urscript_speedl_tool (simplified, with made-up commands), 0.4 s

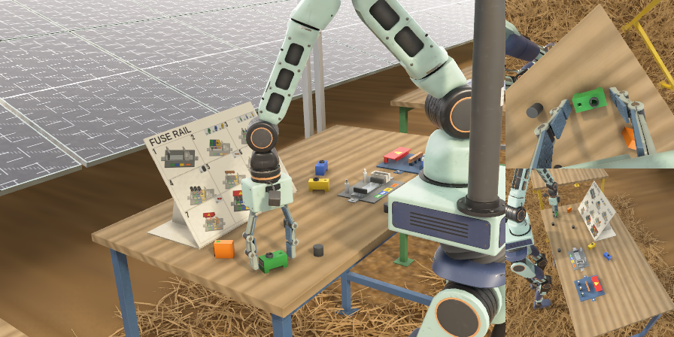R -7 608 1175, 0 100 0, -90 0 -43, 80. Base. Camera 1491, -3 32 95, 100 8 0

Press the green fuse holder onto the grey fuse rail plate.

speedl(in_tool([0.000, 0.000, 0.000, 0.00, 0.00, 0.00]), a=5)
rq_move(180)
set_base([0.000, 0.000, 0.000])
